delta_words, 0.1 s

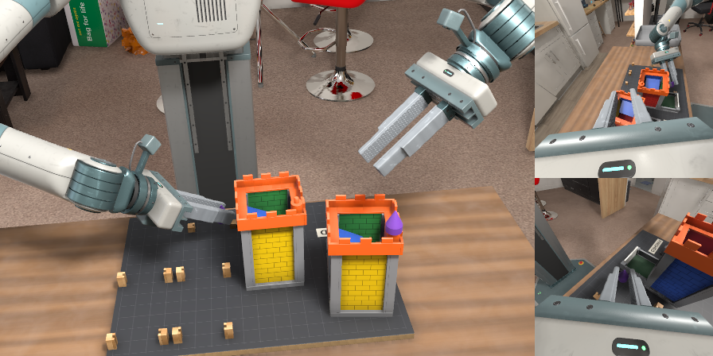R -115 684 879, 66 59 45, 56 0 -83, 23. L 132 485 735, -74 58 -34, -42 -1 91, 30. Camera 753, -3 57 82, 100 5 0

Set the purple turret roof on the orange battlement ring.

R up 64 ccw 1 close 23 L right 0 tipaway 0
